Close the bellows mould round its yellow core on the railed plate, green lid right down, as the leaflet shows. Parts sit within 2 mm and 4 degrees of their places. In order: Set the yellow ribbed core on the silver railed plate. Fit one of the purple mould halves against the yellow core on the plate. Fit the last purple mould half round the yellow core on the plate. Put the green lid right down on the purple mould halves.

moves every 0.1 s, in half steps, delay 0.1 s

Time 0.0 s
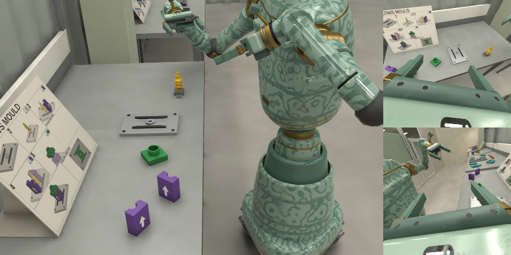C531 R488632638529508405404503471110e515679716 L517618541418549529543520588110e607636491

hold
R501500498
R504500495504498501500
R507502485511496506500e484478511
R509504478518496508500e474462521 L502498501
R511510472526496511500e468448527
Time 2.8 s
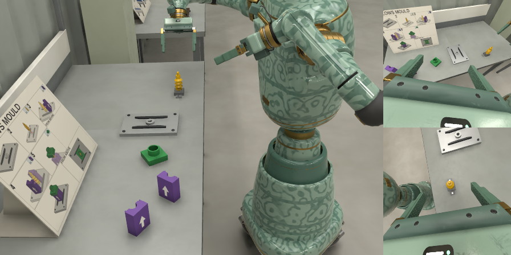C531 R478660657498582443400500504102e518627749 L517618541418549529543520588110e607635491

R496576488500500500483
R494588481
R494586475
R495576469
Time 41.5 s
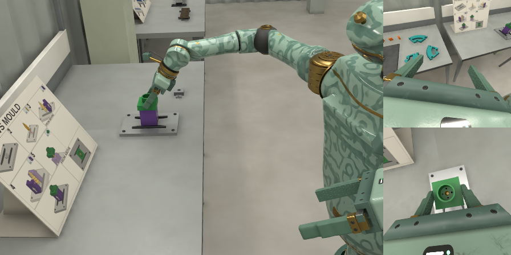C531 R451677586443582502502499600064e554626594 L541618380418549529543520588110e632635330

R502510501
R500508500
R502508501
R502508501
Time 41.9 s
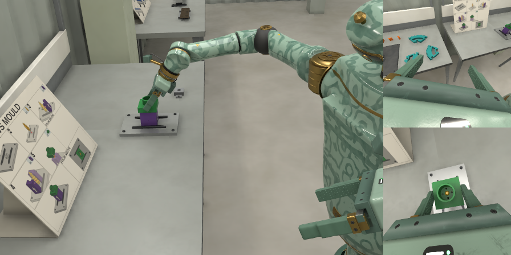C531 R451679586443582502502499600064e554627594 L541618380418549529543520588110e632635330

hold
hold
hold
R500502500500500500523
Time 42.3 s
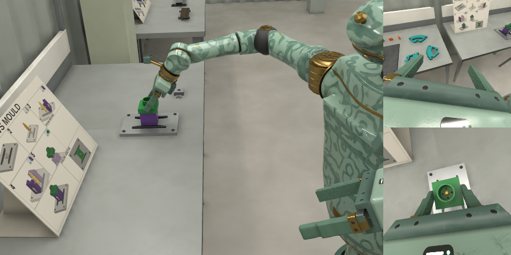C531 R451680586443582502502499600064e554627594 L542618380418549529543520588110e632635330

hold
hold
hold
R511486499
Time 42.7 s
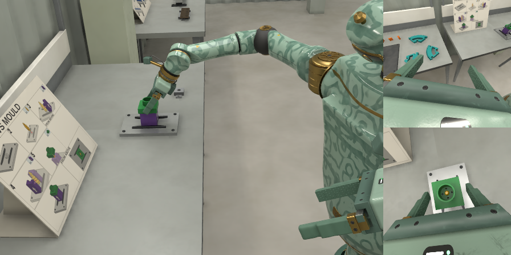C531 R451680586443582502502499600087e554627594 L541618380418549529543520588110e632636330

R528462499
R545442498500500500508
R558430498
R562434497501500498511
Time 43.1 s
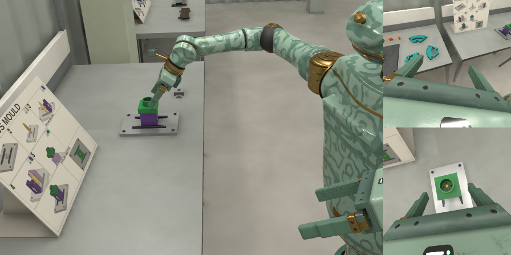C531 R457672586442582502502499600095e559626596 L541618380418549529543520588110e632635330

R562442497e550504514
R551456498501498498503e542508512
R534470499
R518484497
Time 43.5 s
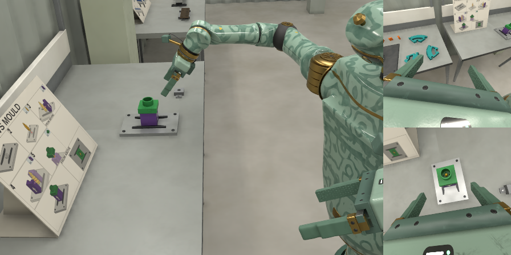C531 R469661585443582503502498600109e570626599 L541618380418549529543520588110e632636329

R508496501
R502498501
hold
hold
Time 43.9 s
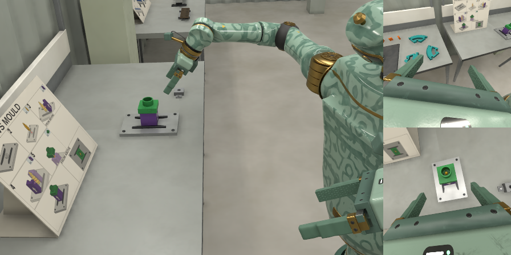C531 R470660585443582502502499600109e572626600 L541618380418549529543520588110e632636330

hold
hold
hold
hold
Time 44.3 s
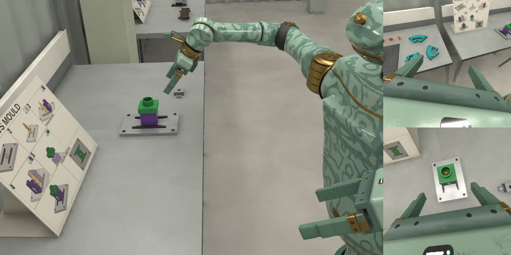C531 R470660585443582502502499600109e572626600 L541618380418549529543520588110e632636330

hold
hold
hold
hold
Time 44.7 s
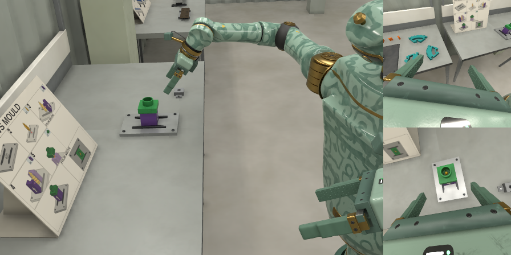C531 R470660585443582502502499600109e572626600 L542618380418549529543520588110e632636330

done
